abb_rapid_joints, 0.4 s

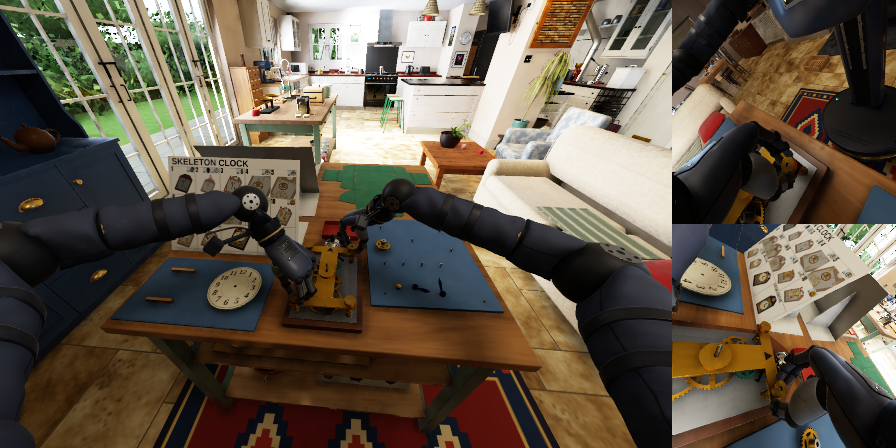R joints 85 26 -83 85 79 -58 10, 610 -12 86, 0 -1 -100, 64 77 -1, 27, tips 15 26 124, 24 68 125, 6 68 126, -10 41 62, -22 40 56. L joints 95 45 -97 102 127 -70 -70, 442 118 86, 0 1 -100, 48 88 1, 16, tips 13 -31 124, 24 -63 125, 6 -62 124, -10 -40 62, -21 -39 56. Torso joints 581. Base. Camera 137 6 514, 80 5 -60, 6 -100 0
T_ROB_R: MoveAbsJ [84.8,26.1,-83.4,84.7,79.1,-57.7,9.7], vmax, fine, tool0;
T_ROB_R: g_MoveTo 27.5;
T_ROB_R: Set_thumb [15.4,25.8,124.0];
T_ROB_R: Set_index [23.7,68.2,125.3];
T_ROB_R: Set_middle [6.4,68.4,125.6];
T_ROB_R: Set_ring [-9.7,40.7,62.3];
T_ROB_R: Set_little [-21.9,39.8,55.6];
T_ROB_L: MoveAbsJ [94.7,45.5,-97.4,101.9,126.6,-70.1,-69.9], vmax, fine, tool0;
T_ROB_L: g_MoveTo 16.1;
T_ROB_L: Set_thumb [13.3,-31.0,123.6];
T_ROB_L: Set_index [24.2,-62.7,125.2];
T_ROB_L: Set_middle [5.5,-61.6,124.3];
T_ROB_L: Set_ring [-9.8,-39.8,61.8];
T_ROB_L: Set_little [-20.7,-39.0,55.8];
Set_torso [580.6];
Set_base [0.0,0.0,0.0];

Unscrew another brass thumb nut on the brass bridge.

T_ROB_R: MoveAbsJ [87.7,21.7,-87.9,91.5,55.5,-73.4,64.1], vmax, fine, tool0;
T_ROB_R: g_MoveTo 28.1;
T_ROB_R: Set_thumb [14.6,25.3,124.0];
T_ROB_R: Set_index [23.7,67.5,125.5];
T_ROB_R: Set_middle [6.4,68.0,125.7];
T_ROB_R: Set_ring [-9.6,40.5,66.3];
T_ROB_R: Set_little [-20.9,38.8,59.6];
T_ROB_L: MoveAbsJ [103.8,54.4,-107.8,117.8,108.7,-45.9,-25.0], vmax, fine, tool0;
T_ROB_L: g_MoveTo 1.4;
T_ROB_L: Set_thumb [18.1,-47.9,118.6];
T_ROB_L: Set_index [22.2,-53.7,122.2];
T_ROB_L: Set_middle [5.5,-56.3,122.3];
T_ROB_L: Set_ring [-9.7,-40.7,57.8];
T_ROB_L: Set_little [-20.6,-39.0,52.8];
Set_torso [579.6];
Set_base [-0.1,0.0,0.0];
